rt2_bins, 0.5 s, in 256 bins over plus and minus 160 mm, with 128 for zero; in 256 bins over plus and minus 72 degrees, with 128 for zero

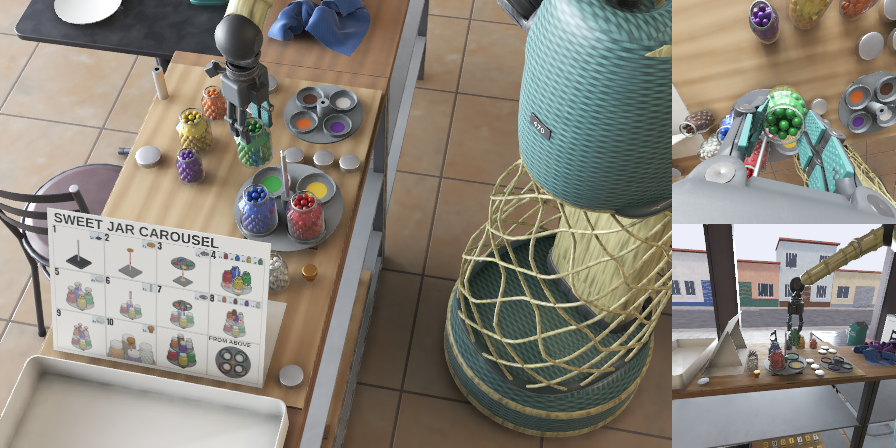R 661 -343 1008, 0 0 -100, -95 -31 0, 49. Base. Camera 1120 879 2388, -28 -53 -80, -87 50 -3

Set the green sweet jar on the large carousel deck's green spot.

0 119 151 97 128 128 128 178 128 128 128
